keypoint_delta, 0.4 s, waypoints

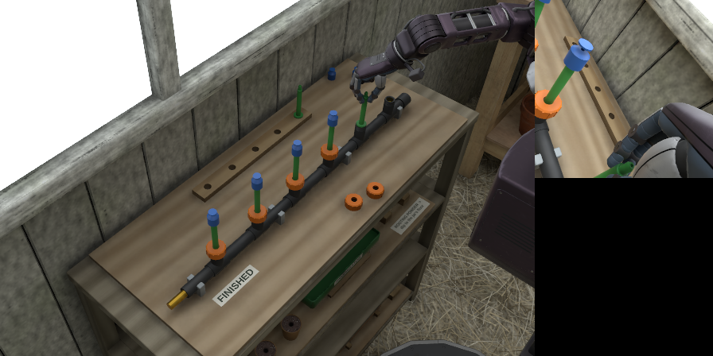R 225 911 1073, -2 100 0, -98 -2 20, 5, tips 13 30 104, 19 47 105, 6 48 105, -9 36 47, -18 35 43. Base. Camera 1960, 0 74 67, 100 -1 0

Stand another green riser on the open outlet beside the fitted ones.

R500500500500501501500501501t500498500i500501500m500501500r500500500l500500500
